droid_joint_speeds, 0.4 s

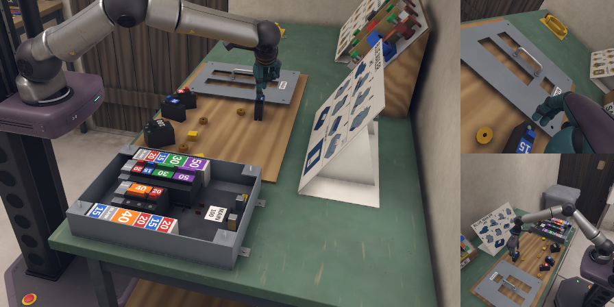R joints 6 59 42 59 2 62 -81, 623 253 97, 0 0 -100, -11 99 0, 58, tips 15 10 125, 23 83 126, 6 83 126, -10 41 66, -22 39 60. Torso joints 671. Base. Camera 844 -919 672, -21 80 -56, 96 26 1

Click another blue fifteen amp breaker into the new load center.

[0.00, 0.05, -0.01, 0.01, -0.01, -0.05, -0.03, 0.40, 0.000, 0.000, 0.000, 0.000, 0.000, 0.000, 0.000, 0.000, 0.000, 0.000, 0.000, 0.000, 0.000, 0.000, 0.000, 0.000, 0.000, 0.000, 0.000]
